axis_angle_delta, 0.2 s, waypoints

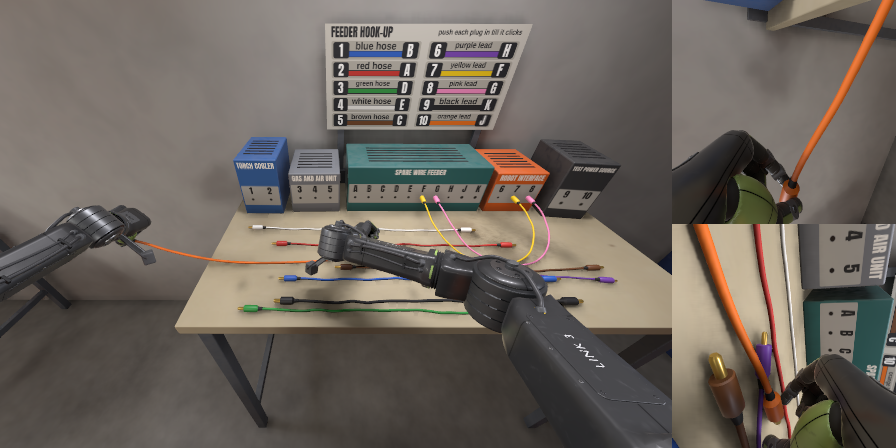R 618 -99 19, 12 -70 -71, 99 16 1, 21, tips 15 22 125, 15 72 125, 7 44 74, -10 40 66, -21 39 60. L 607 567 68, 16 69 -70, -98 21 0, 4, tips 17 -34 124, 16 -62 125, 7 -45 63, -10 -43 55, -22 -42 51. Base. Camera 110 4 516, 79 1 -62, 1 -100 0

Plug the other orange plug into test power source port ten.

right position: -0.4 2.1 0.0; gripper: 2.1; thumb: 0.0 0.0 0.0; index: 0.0 0.1 0.1; middle: 0.0 0.0 0.0; ring: 0.0 0.0 0.0; little: 0.0 0.0 0.0
left position: 0.0 0.0 -0.1; gripper: 0.0; thumb: 0.2 -2.9 -1.3; index: 0.5 3.0 -1.4; ring: 0.0 0.0 0.0; little: 0.0 0.0 0.0
base: 0.0 0.0 0.0
